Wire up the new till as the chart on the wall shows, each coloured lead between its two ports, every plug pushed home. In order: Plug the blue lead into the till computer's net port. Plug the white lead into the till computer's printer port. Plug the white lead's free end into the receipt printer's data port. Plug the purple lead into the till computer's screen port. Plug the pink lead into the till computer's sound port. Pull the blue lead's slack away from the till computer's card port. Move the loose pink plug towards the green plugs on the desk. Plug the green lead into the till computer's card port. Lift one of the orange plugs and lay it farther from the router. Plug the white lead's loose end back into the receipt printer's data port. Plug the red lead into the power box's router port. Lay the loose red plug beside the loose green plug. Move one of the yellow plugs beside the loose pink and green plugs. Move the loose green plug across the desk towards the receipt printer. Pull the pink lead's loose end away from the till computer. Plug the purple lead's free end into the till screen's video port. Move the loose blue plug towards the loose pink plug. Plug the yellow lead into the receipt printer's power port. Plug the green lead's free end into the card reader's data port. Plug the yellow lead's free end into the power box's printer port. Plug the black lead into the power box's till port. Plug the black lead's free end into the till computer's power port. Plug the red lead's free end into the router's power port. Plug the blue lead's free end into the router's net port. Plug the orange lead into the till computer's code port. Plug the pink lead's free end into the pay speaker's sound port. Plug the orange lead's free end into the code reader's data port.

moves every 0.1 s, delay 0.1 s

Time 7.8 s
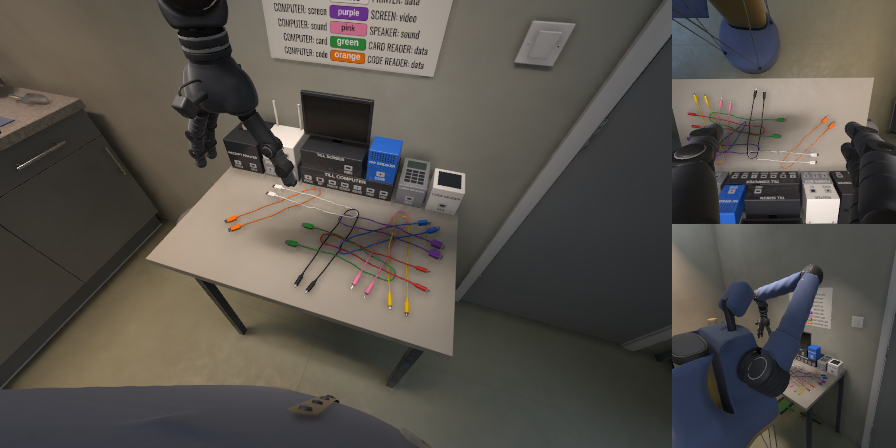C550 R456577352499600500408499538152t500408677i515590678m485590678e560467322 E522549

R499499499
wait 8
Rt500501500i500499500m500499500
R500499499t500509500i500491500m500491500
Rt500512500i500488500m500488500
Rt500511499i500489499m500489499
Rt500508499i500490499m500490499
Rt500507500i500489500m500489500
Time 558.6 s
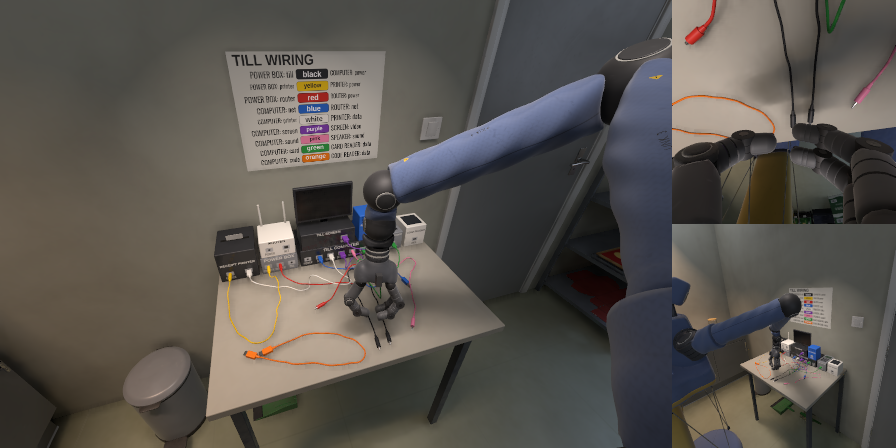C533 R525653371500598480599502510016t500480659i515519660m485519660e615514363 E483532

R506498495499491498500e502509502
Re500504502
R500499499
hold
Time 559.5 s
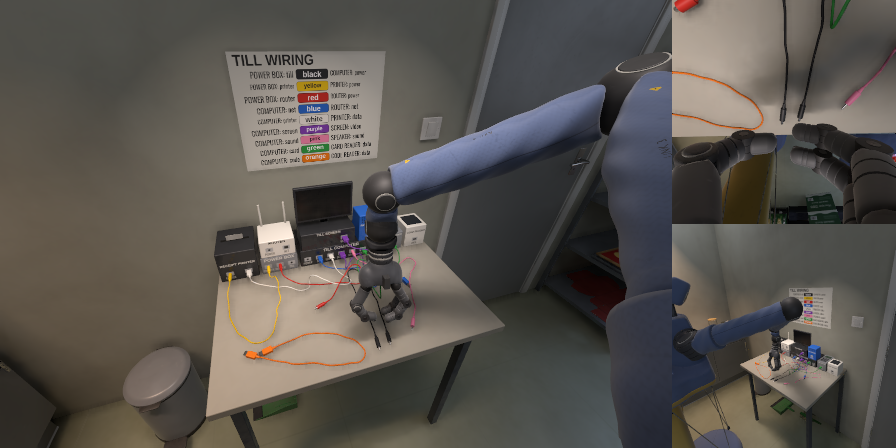C533 R527653370504598480598500518016t500480659i515519660m485519660e616517364 E483532

R498525499510502495500e490523513
R498534499514502493500e476518518
R497533499513502494500e474515517
R497528499509502496500
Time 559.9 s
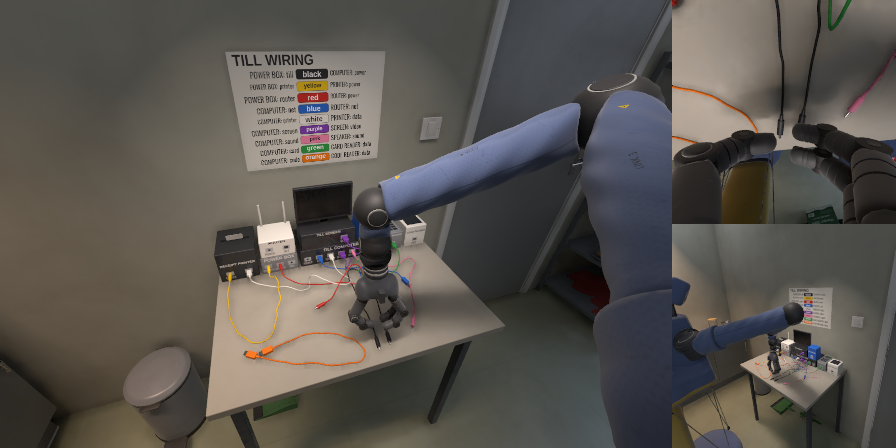C533 R527665371511599494598490514016t500480659i515519660m485519660e607525371 E483532

R499521499505501498500
R499516499e500521505
R496509498500500501500e507522502
R493505498498500503500e511519499
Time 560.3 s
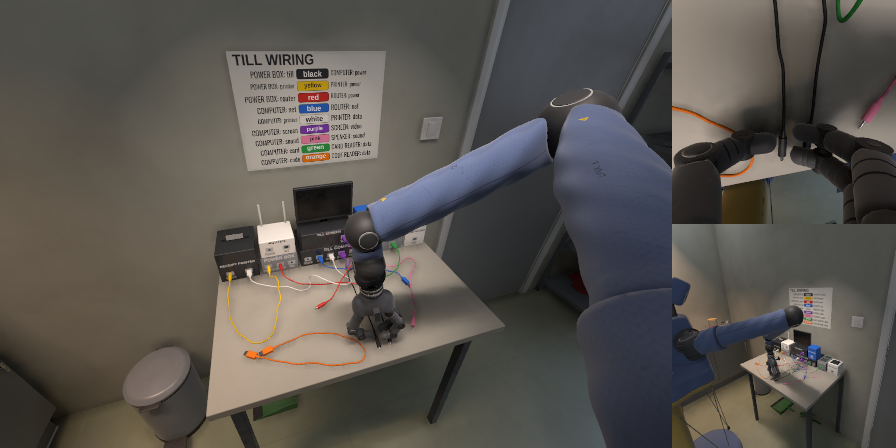C533 R526673371514599499598486512016t500480659i515519660m485519660e606532374 E483532

R489502497495500506500e516515496
R488501497493501508500
R491500498493501507500
R495501498495500506500
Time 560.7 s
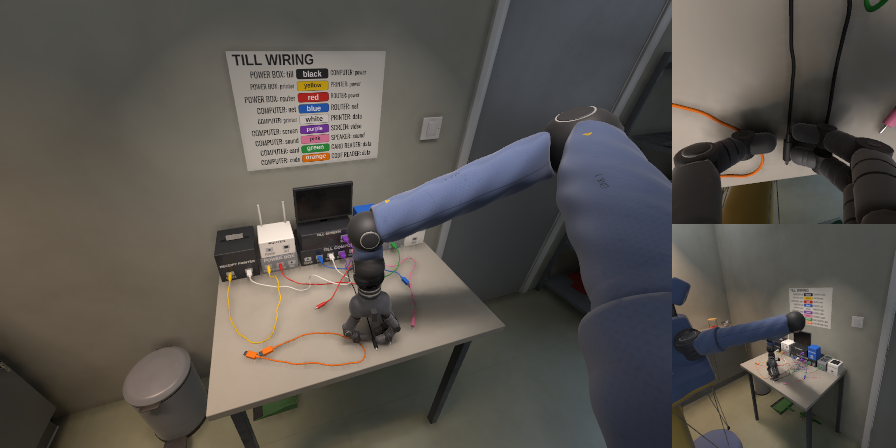C533 R522675370506600492599495512016t500480659i515518660m485519660e611537372 E483532

hold
R499499498499500501500
R499498499
Rt500504500i500496500m500496500
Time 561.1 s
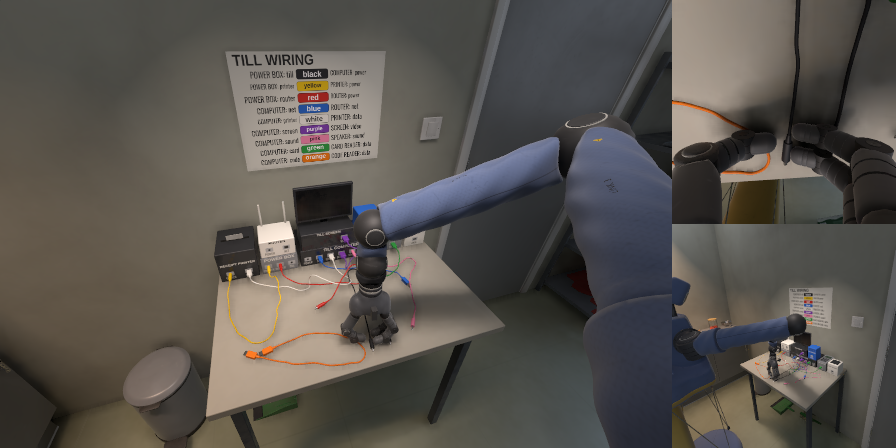C533 R521676370502599488599500512016t500480659i515518660m485519660e613538371 E483532

Rt500505500i500495500m500495500
Ri500495500m500495500
Rt500504500i500495500m500495500
Rt500504500i500495500m500495500
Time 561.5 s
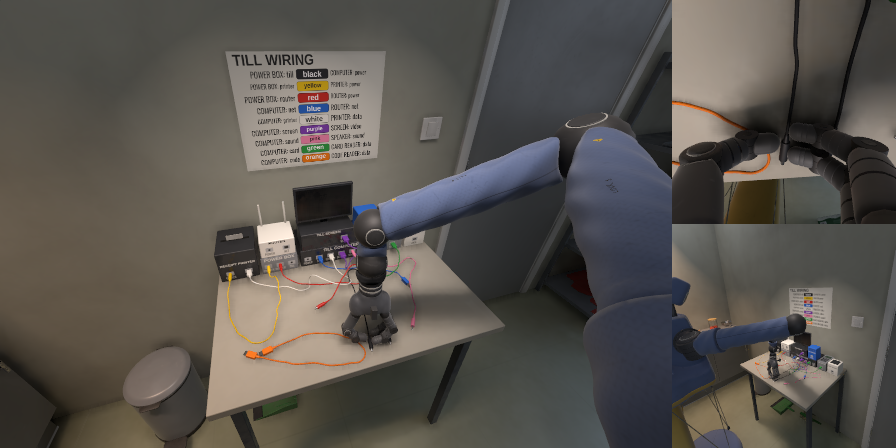C533 R521675370502599488599500512007t500484659i515514660m485514660e613538371 E483532

Rt500504500i500495500m500495500
Rt500499500i500495500m500500499
Ri500494499m500500499
Rt500499499i500494499
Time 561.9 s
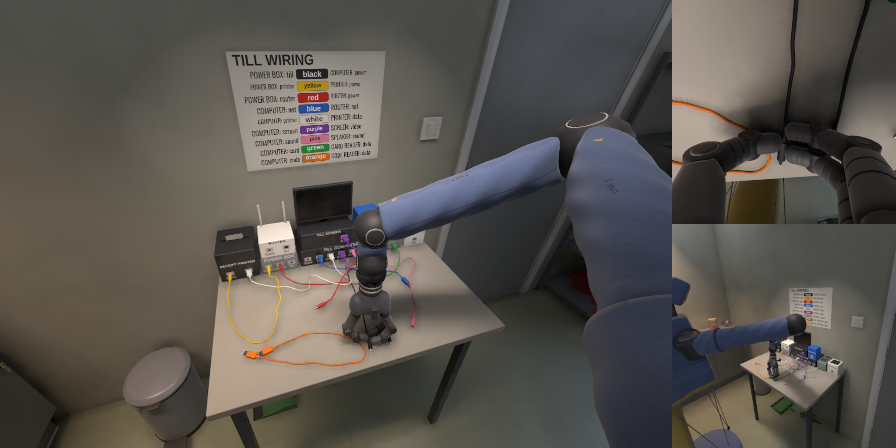C533 R521675370502599488599500512003t500485660i515509661m485512661e613538371 E483532

Rt500501499i500497499m500499500
Rt500504498m500498499
Rt500505498i500498498m500496498
hold
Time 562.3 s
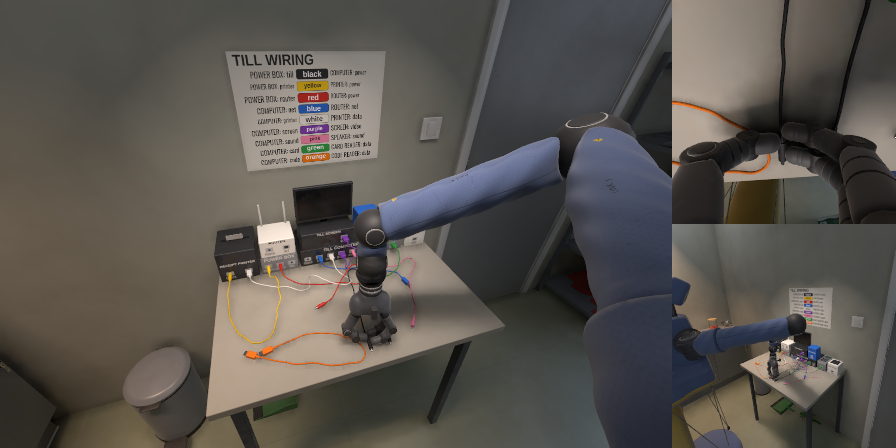C533 R521675370502599488599500512002t500485659i515507661m485513661e613538371 E483532

Rt500505498
Rt500504498
Rt500503499i500498499m500497499
hold
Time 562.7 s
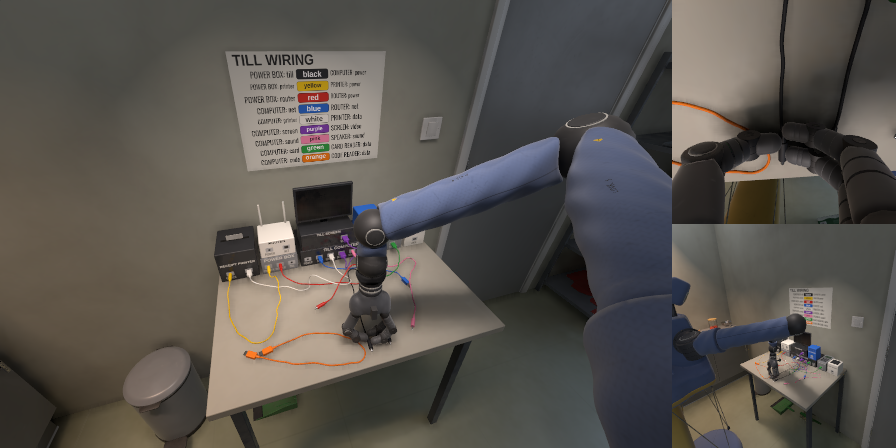C533 R521675370502599488599500512002t500486659i515507661m485513661e613538371 E483532

hold
Rt500503498i500498498
hold
hold
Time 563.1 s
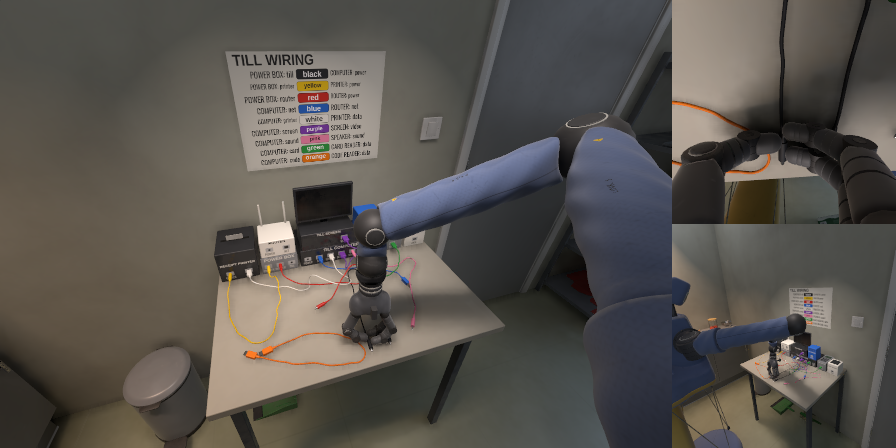C533 R521675370502599488599500512002t500486659i515507661m485513661e613538371 E483532

hold
hold
hold
hold
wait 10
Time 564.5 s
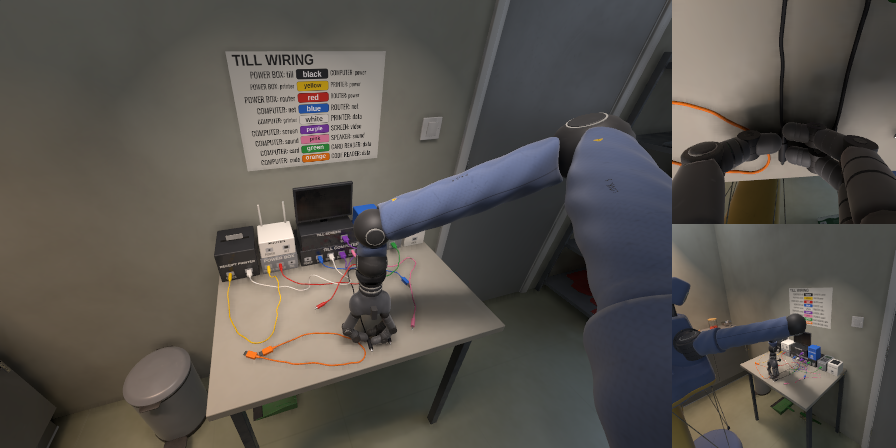C533 R521675370502599488599500512002t500486659i515508661m485513661e613538371 E483532

hold
hold
hold
hold
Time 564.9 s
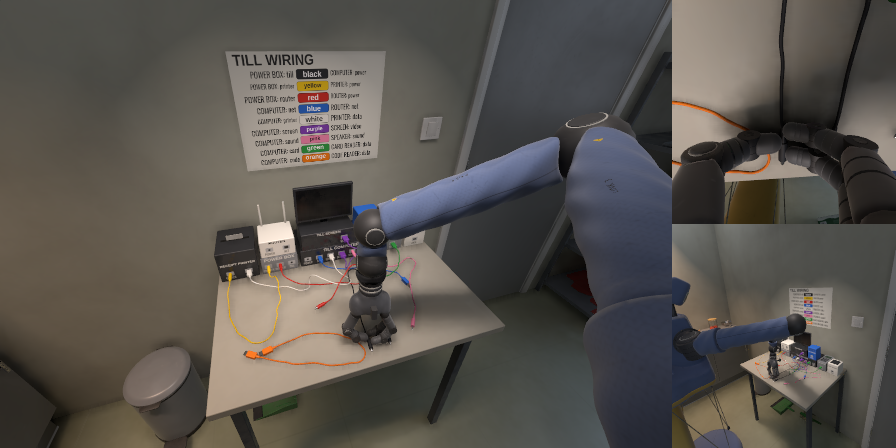C533 R521675370502599488599500512002t500486659i515508661m485513661e613538371 E483532

R499496498501500500500
R499493499t500505498i500496498m500495498
R499486500502502501500t500507497i500494497m500493497
R499478503503505501500t500507496m500493496
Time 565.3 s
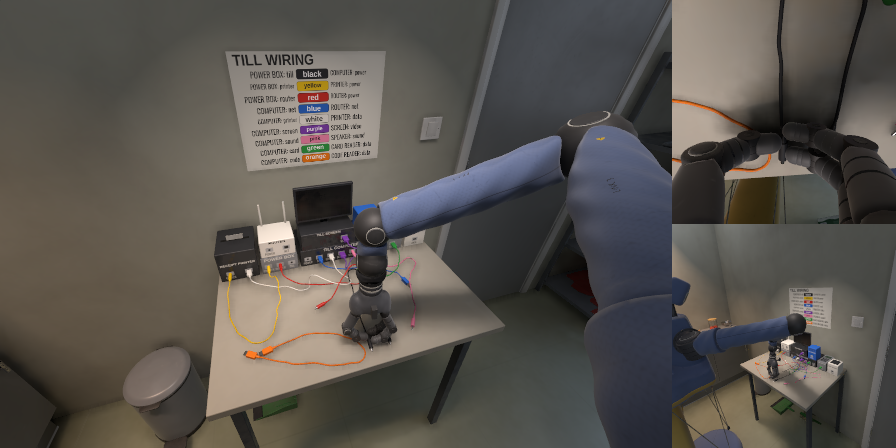C533 R521673370501599490599500511002t500486659i515507660m485513661e615537370 E483532

R500470508502511500500t500507496
R498465513500517499500t500508496i500494497m500492496
R494460521498525500500t500510494i500493496m500491495e509483491
R489458525497531500500t500511493i500492495m500490494e506484493
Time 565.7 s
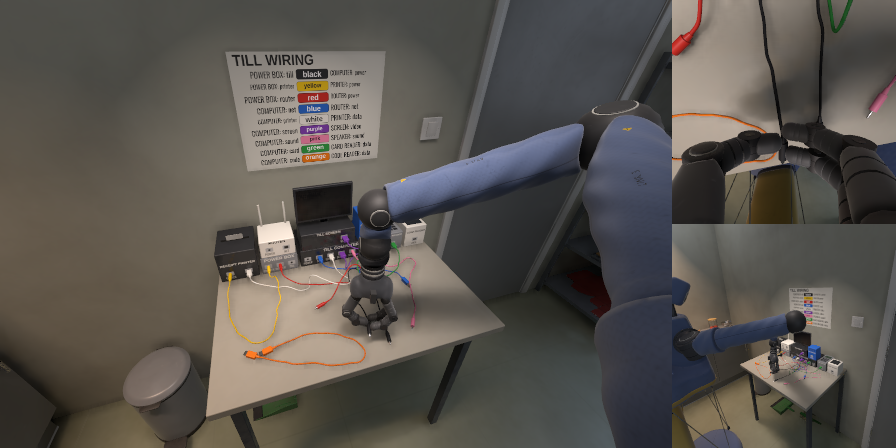C533 R520659376498600491599500486001t500486659i515506660m485513661e619530367 E483532

R482460526498537500500t500512493i500491495m500488494e500488497
R475463527499542500500t500514491i500490494m500487493e494491501
R470466527499544500500t500515490i500490494m500486493e489493504
R468470526500545500500i500490494e486495506
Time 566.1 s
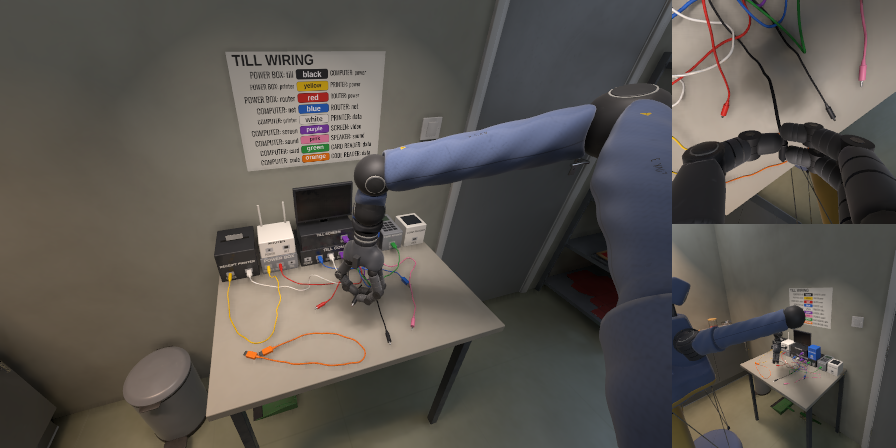C533 R511644388492599491575500434000t500487659i515504659m485513661e616525366 E483532

R467476526501546499500t500515490e481498509
R467484524500546499500m500485492e479502511
R466492523500546500500e477504512
R465497523501547500500e474506513
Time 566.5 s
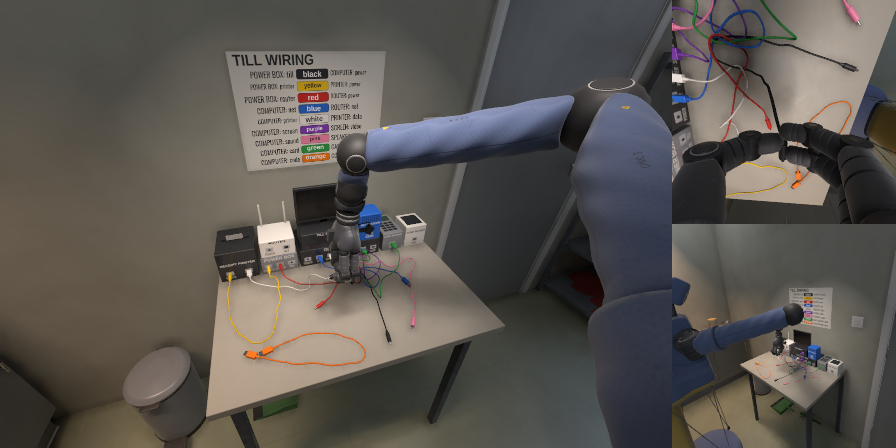C533 R497636399488599497517499401000t500487660i515503659m485512661e607524371 E483532

R465501523502547500500e470508514
R465504522501546500500e468511515
R464509522501546500500e464514516
R463516523502546500500e460518517
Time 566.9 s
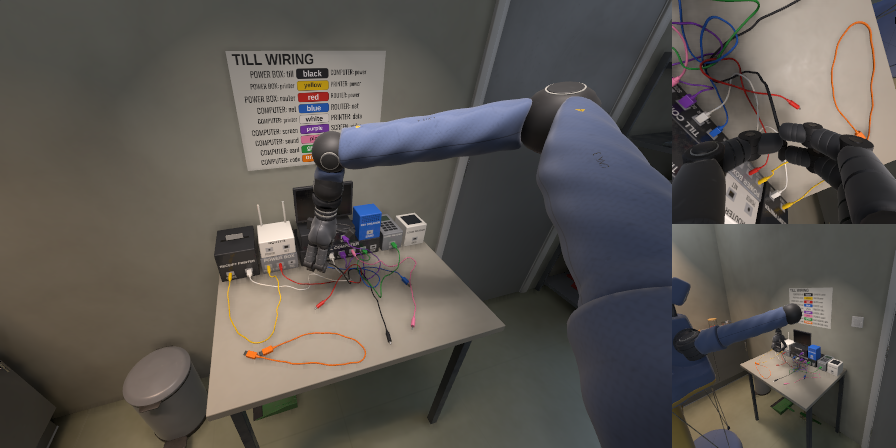C533 R483638410489599505451499413000t500487660i515503659m485512661e593528377 E483532

R464523522501544501500e459522516
R466526522501540503500e464523513
R470530522500533505500
R475532522499526506500
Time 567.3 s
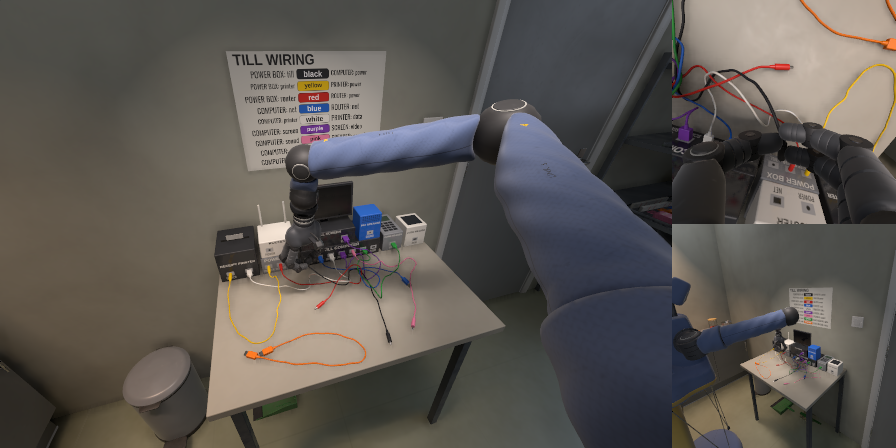C533 R469649420491599510411496454000t500487660i515503659m485512661e577537383 E483532

R481533521498517507500
R486533519499510508500
R491529515500505506500
R495524510
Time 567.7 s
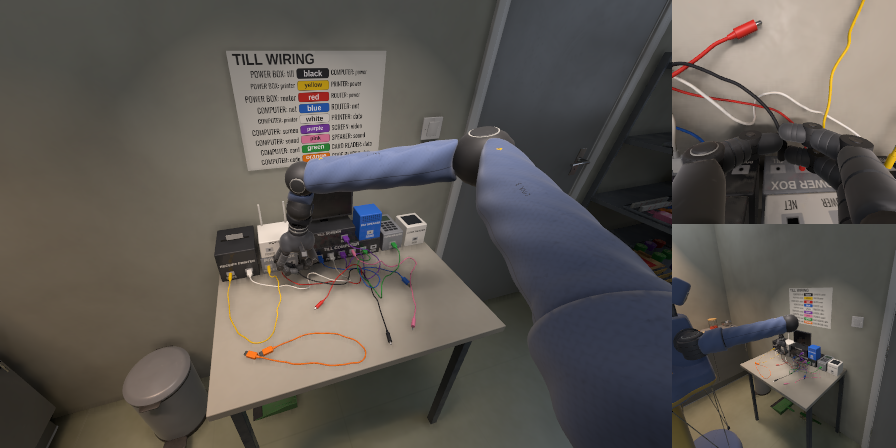C533 R463663429484598509405487471000t500487660i515503659m485512661e574549385 E483532

R497515505
R499509502
R499502501
hold
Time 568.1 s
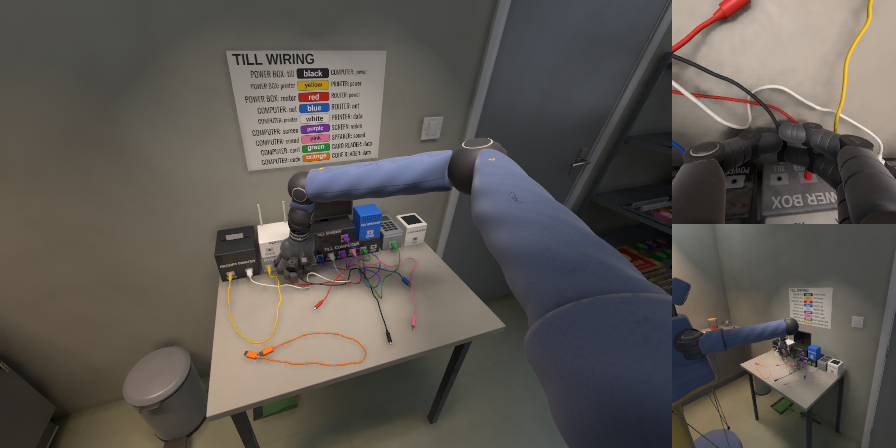C533 R462668431483598510405486471000t500487660i515503659m485511661e573553386 E483532

hold
hold
hold
hold
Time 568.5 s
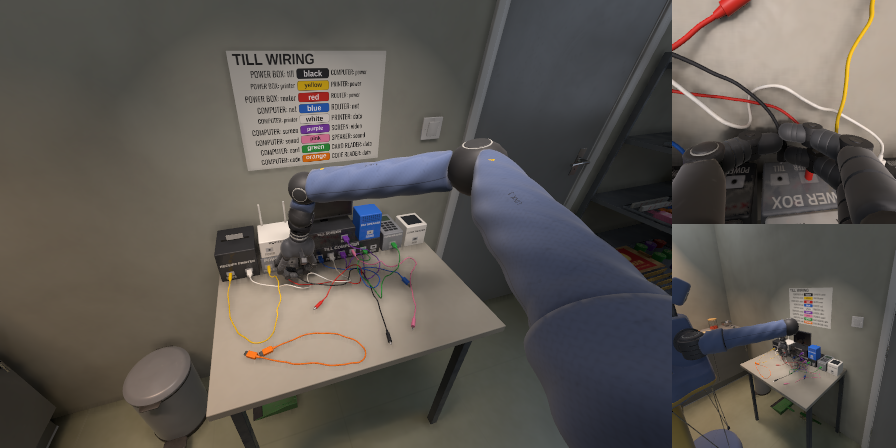C533 R462668431483598510405486471000t500487660i515503659m485511661e573553386 E483532

hold
hold
hold
hold
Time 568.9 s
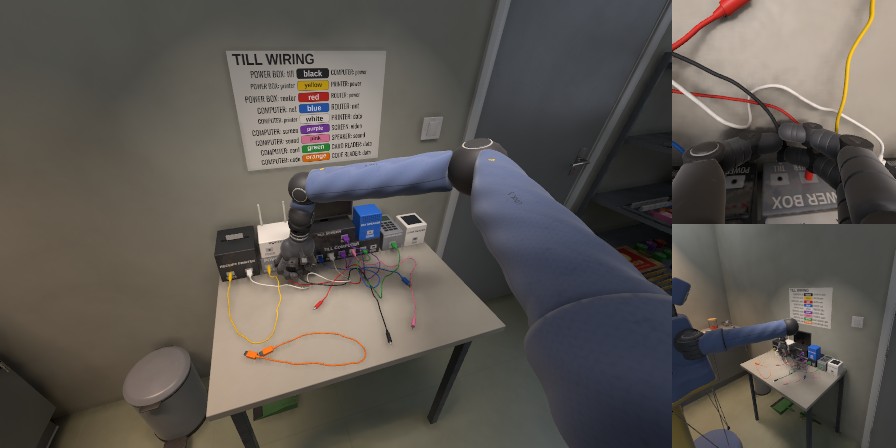C533 R462668431483598510405486471000t500487660i515503659m485511660e573553386 E483532

hold
hold
Rt500516489i500491495
hold
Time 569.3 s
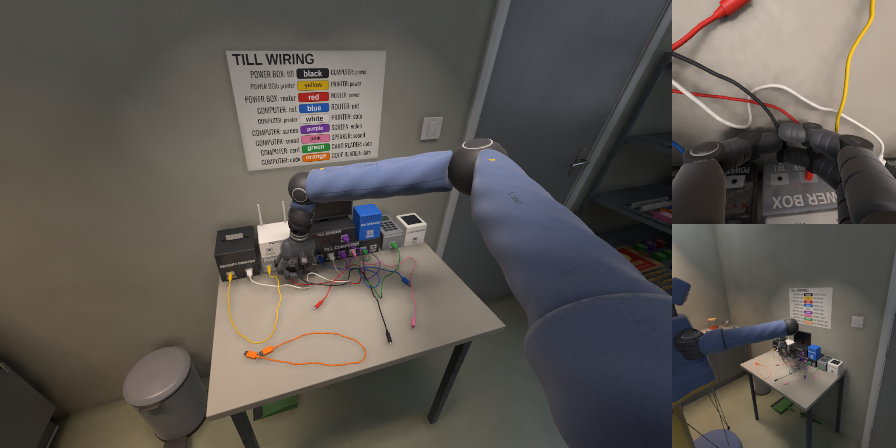C533 R462668431483598510405486471000t500487660i515503659m485511660e573553386 E483532

hold
hold
hold
hold
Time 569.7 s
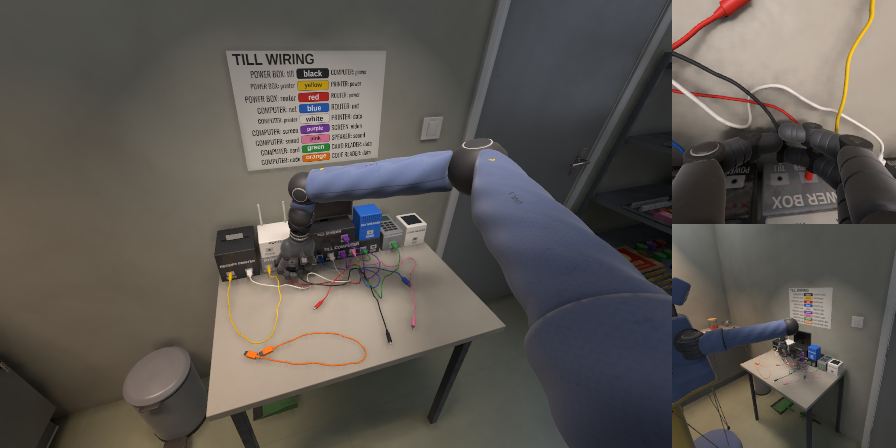C533 R462668431483598510405486471000t500487660i515503659m485511660e573553386 E483532

hold
hold
hold
hold
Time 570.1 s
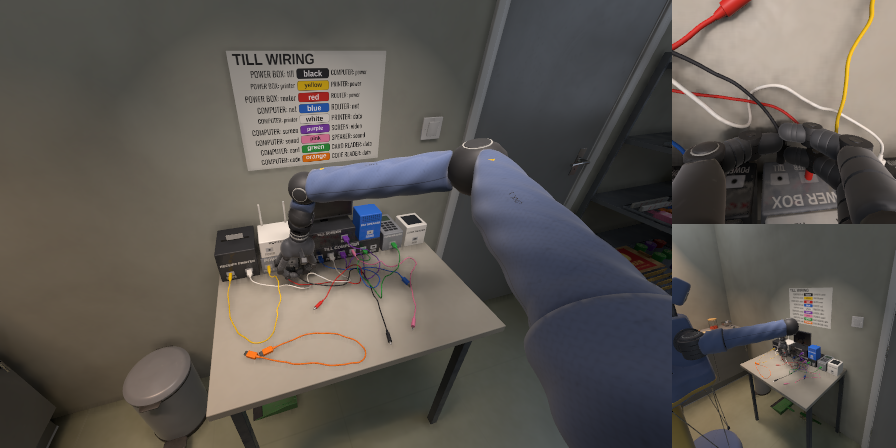C533 R462668431483598510405486471000t500487660i515503659m485511660e573553386 E483532

hold
hold
hold
hold
